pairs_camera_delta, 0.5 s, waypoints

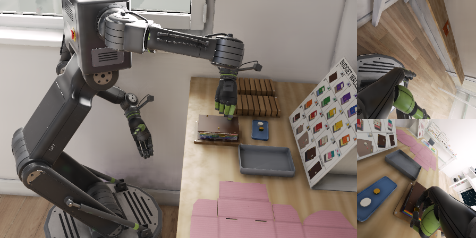R 182 -3 1574, -3 86 51, -11 50 -86, 3, tips 18 33 107, 18 59 108, 6 44 66, -10 40 59, -21 40 53. L -147 106 1794, 1 57 -82, -51 -70 -50, 96, tips 15 12 123, 21 -106 124, 4 -106 125, -13 -107 122, -28 -104 102. Base. Camera 1616, 3 -86 -51

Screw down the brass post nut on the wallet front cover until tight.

R: position x=+2 y=+1 z=+3 rotation rx=-0.9 ry=+35.0 rz=+21.1 grip=-3 thumb thumb_x=+4 thumb_y=+23 thumb_z=-15 index index_x=+6 index_y=-24 index_z=-18 middle middle_x=+0 middle_y=+1 middle_z=-3 ring ring_x=+0 ring_y=+1 ring_z=-1 little little_x=+0 little_y=+0 little_z=-1 | L: position x=+1 y=+0 z=+0 rotation rx=+0.1 ry=+0.1 rz=-0.1 | base forward=+0 left=+0 turn_left=+0.0
